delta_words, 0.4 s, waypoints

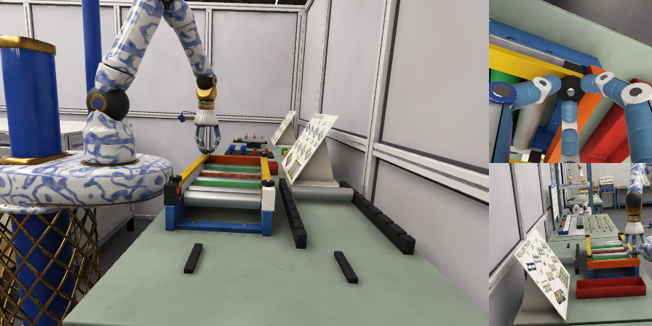R -139 166 1094, 0 100 1, 20 -1 98, 23, tips 0 -19 145, 17 10 145, -17 8 145. Base. Camera 286, 1 19 98, 100 -4 0

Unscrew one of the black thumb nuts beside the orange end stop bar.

R up 2 near 1 ccw 55 tipright 1 close 15t500513494i484487490m519494490
